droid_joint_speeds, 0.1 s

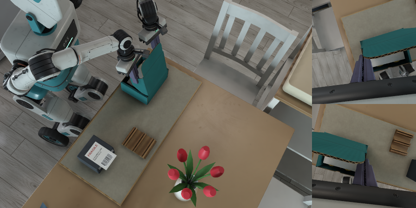R joints 143 3 -128 88 -44 68 65, 472 -20 192, 21 -5 -98, -9 -100 3, 2. L joints 128 33 -111 93 -67 80 32, 513 152 193, 21 -5 -98, -37 -93 -3, 2. Torso joints 203. Base. Camera 741 -648 1428, -11 40 -91, 94 33 3

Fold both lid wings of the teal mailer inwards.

[0.17, -0.16, 0.09, 0.40, -0.40, -0.26, 1.15, 1.00, 0.20, 0.26, -0.13, 0.72, -0.37, -0.45, 1.04, 1.00, 0.000, 0.000, 0.000, 0.00]
